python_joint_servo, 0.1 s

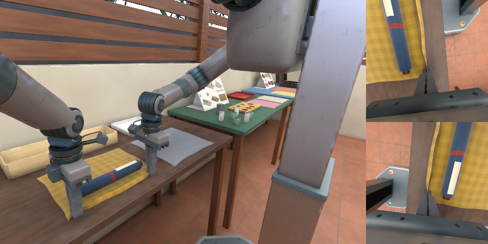R joints 49 -12 -103 87 -131 86 15, 325 209 13, 3 0 -100, 100 0 3, 2. L joints 51 78 -106 116 49 -48 -33, 325 473 13, 3 0 -100, -100 0 -3, 2. Torso joints 879. Base. Camera -155 619 430, 60 -73 -33, -76 -65 4
right.servo_j([0.862, -0.201, -1.802, 1.523, -2.290, 1.496, 0.262])
right.gripper.move(0.002)
left.servo_j([0.890, 1.359, -1.846, 2.030, 0.849, -0.833, -0.583])
left.gripper.move(0.002)
torso.move(0.879)
base.move(0.000, 0.000, 0.000)

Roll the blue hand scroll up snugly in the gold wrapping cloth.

right.servo_j([0.847, -0.193, -1.779, 1.523, -2.229, 1.493, 0.237])
right.gripper.move(0.001)
left.servo_j([0.901, 1.357, -1.855, 2.028, 0.939, -0.879, -0.640])
left.gripper.move(0.000)
